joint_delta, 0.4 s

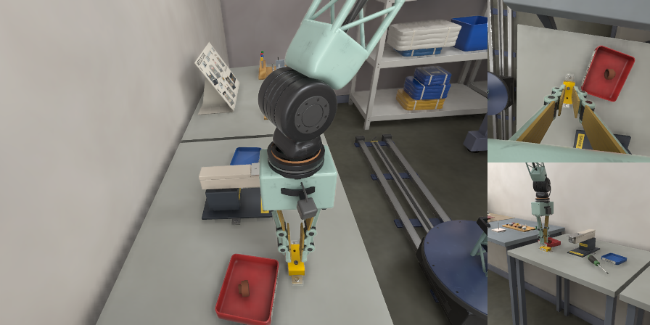R joints -23 57 86 -1 37 -66, 846 345 70, 0 -1 -100, 100 -1 0, 19. Torso joints 216. Camera 882 706 570, 11 -80 -58, -99 -6 -11

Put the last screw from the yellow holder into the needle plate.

R502519500505480494488
